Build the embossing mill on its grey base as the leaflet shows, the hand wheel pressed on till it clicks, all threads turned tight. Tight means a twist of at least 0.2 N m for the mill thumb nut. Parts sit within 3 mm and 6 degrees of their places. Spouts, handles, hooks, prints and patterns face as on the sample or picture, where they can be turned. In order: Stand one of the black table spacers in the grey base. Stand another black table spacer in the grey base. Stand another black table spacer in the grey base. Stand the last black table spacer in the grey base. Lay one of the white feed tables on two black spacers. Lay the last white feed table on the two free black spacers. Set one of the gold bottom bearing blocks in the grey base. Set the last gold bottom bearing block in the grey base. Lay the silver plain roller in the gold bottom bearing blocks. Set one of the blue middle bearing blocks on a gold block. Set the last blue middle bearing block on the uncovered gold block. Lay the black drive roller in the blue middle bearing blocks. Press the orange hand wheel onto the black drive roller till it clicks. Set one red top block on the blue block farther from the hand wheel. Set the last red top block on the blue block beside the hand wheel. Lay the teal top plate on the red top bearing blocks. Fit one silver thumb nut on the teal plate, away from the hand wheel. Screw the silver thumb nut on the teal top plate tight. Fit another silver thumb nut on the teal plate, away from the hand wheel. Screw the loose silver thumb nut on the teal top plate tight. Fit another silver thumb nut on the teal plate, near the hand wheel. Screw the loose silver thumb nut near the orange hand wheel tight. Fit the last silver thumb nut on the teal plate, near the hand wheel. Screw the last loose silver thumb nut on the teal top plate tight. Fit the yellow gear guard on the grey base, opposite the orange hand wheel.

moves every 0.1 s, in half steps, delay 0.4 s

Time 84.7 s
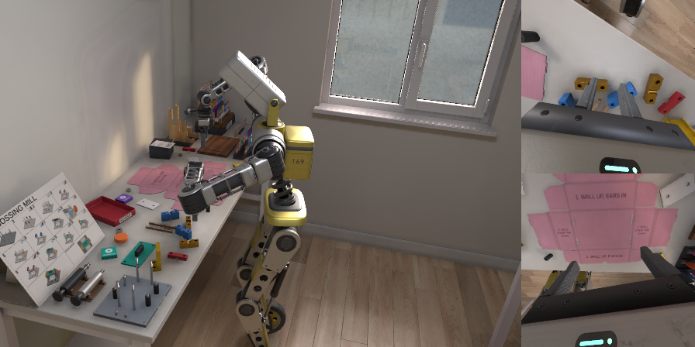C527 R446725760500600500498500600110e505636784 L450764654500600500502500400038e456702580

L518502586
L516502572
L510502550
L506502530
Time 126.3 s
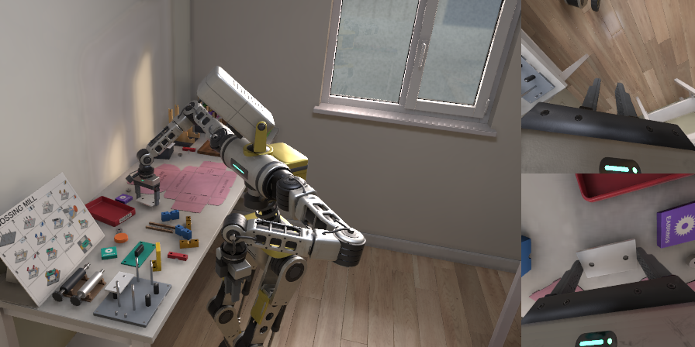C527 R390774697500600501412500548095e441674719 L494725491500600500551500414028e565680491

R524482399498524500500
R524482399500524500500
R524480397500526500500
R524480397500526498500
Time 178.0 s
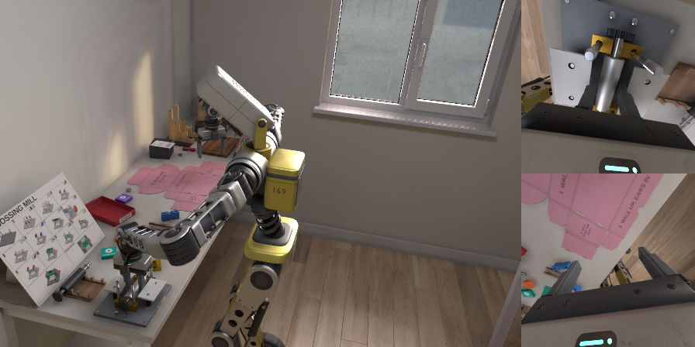C527 R458725722501600500586499551104e526681744 L413768546501600502403500525035e459688495

L503452541500494500540
L503476567498490500540e452506524
L504494585498486500540e434510537
L505506598500484500522
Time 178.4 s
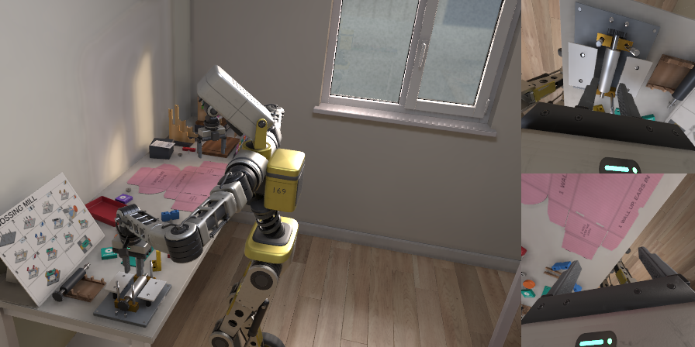C527 R458725722501600500586499551104e526681744 L413750548500600502403500524035e461684494

L506512604500484500500
L506514606500484500500
L506512606500484500500
L506512606500484500500
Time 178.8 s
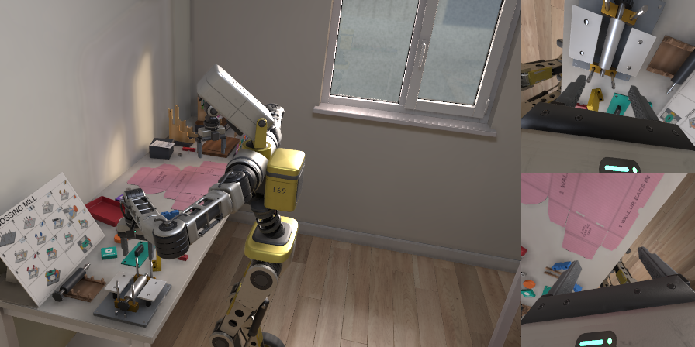C527 R458725722501600500586499551104e526681744 L414747565500600501401499514090e448687501

L506514606500482500500
L506514606500482500500e447518594
L508512606500484500500
L506510606500484500500
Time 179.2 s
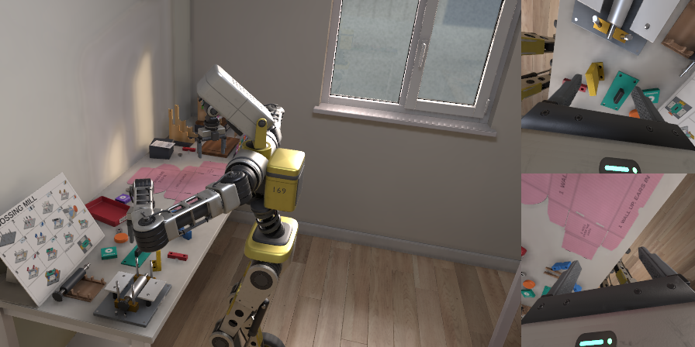C527 R458725722501600500586499551104e526681744 L415750589500600501400500502090e432694518

L506512606502484500500
L506514606502484500500
L506514604500484500500
L506512604500484500500
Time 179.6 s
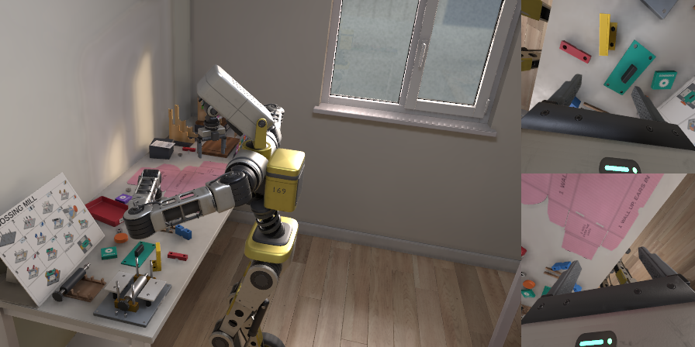C527 R458725722501600500586499551104e526681744 L416753613500600500401500489090e422698541

L508512606500484500500
L508512606500484500500e514502607
L506514606502484500500e520496604
L504514602502484500500
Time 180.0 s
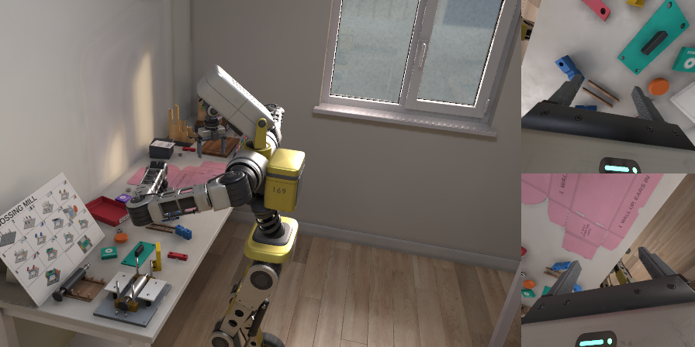C527 R458725722501600500586499551104e526681744 L418756636500600500403500477090e420702564

L504518591502486500500
L502522571502490500500
L501524551500492502500
L500522528
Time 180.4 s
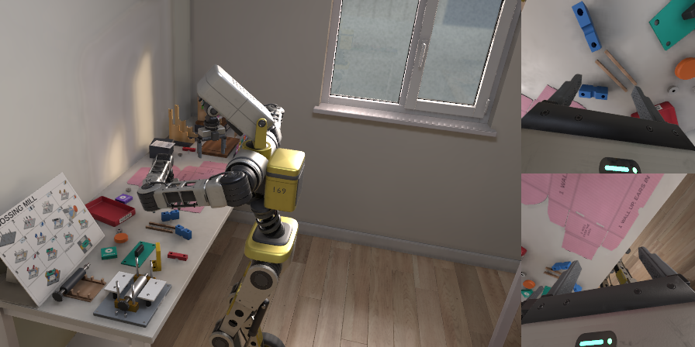C527 R458725722501600500586499551104e526681744 L419759656500600499406500466090e422702582

L500518512
L498510502502500500500
hold
hold
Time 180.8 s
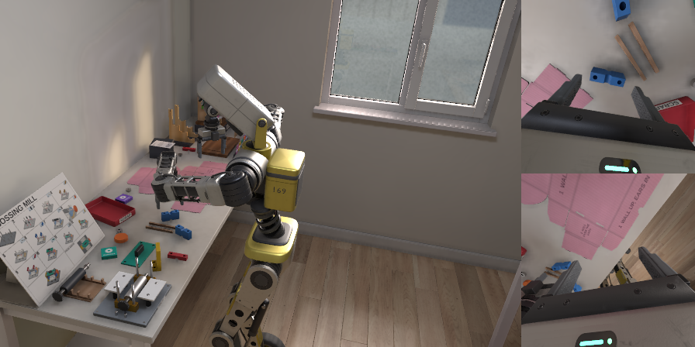C527 R458725723501600500586499551104e526681744 L420764671500600499409500459090e431703601

hold
hold
hold
hold
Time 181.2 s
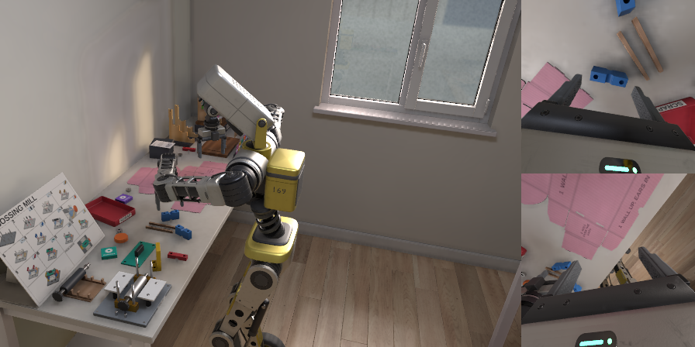C527 R458725722501600500586499551104e526681744 L420765671500600500409500459090e432703601

L500504500
L500510500
L498520500
L498528500
L498532500
L498532500
L500526500
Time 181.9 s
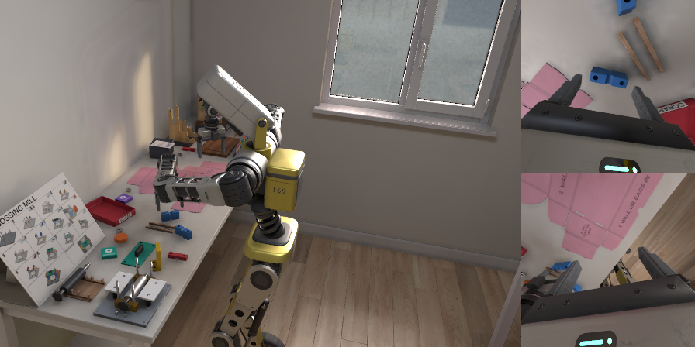C527 R458725722501600500586499551104e526681744 L420767671500600500409500459090e432704601

L500516500
hold
L500502500
L500500500500500500472
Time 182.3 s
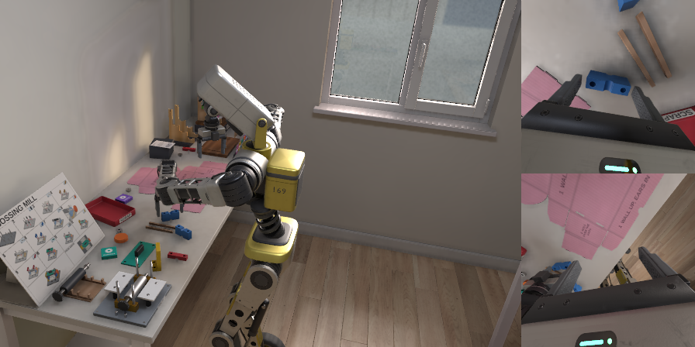C527 R458725722501600500586499551104e526681744 L419774671500600500409500459090e434707602

hold
hold
hold
hold
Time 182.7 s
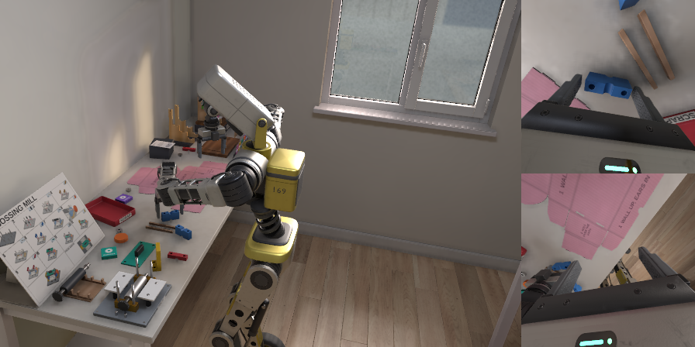C527 R458725722501600500586499551104e526681744 L419775671500600500409500459076e434708602

hold
L500490500
L500478500
L499466494
L498456484500502500500
L497452463500506500500e466480455
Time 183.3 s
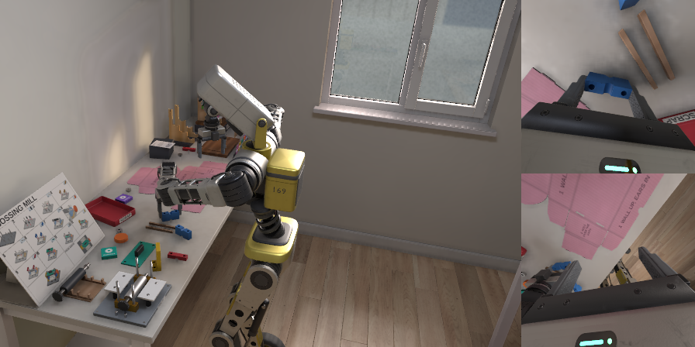C527 R458725722501600500586499551104e526681744 L419775671500600500409500459073e434708602

L498454443500508498500e459480434
L494464423500510498500
L492474408500512500500
L491478402498514500500
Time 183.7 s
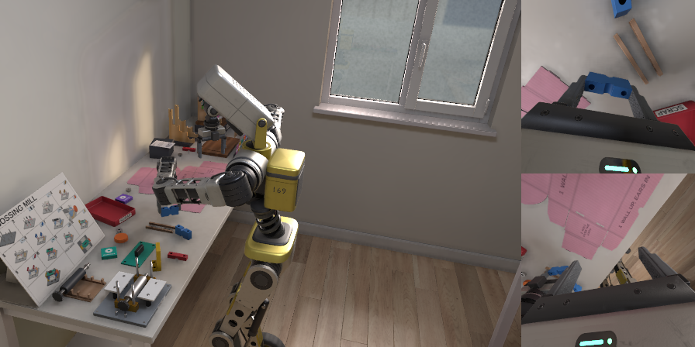C527 R458725723501600500586500551104e526681744 L419766667500600500408500461073e429704596

L493480400498514500500
L494480398498514498500
L492480398500514498500
L492480398500514500500e499480401
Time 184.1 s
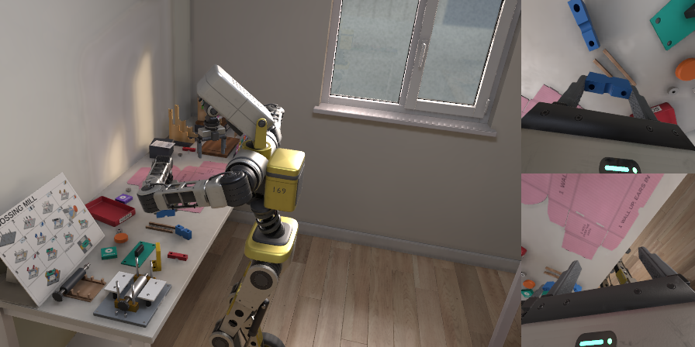C527 R458725722501600500586499551104e526681744 L418759648500600500405500469073e421703576

L494480398498514500500
L493480400498514500500
L491480400500514500500
L491480400500514500500
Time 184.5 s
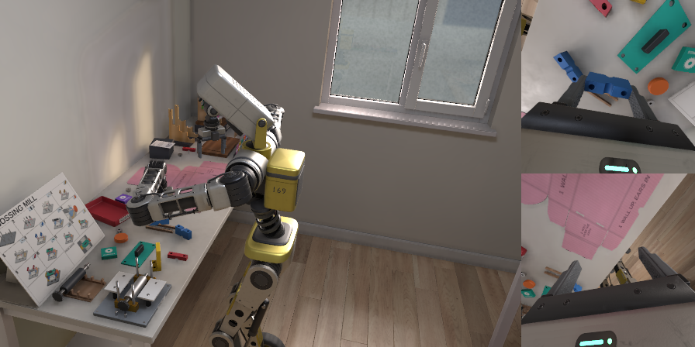C527 R458725722501600500586500551104e526681744 L416755628500600501402500478073e420701559

L493478400498514500500
L493478400498514500500
L491480400500514500500
L491480400500512500500
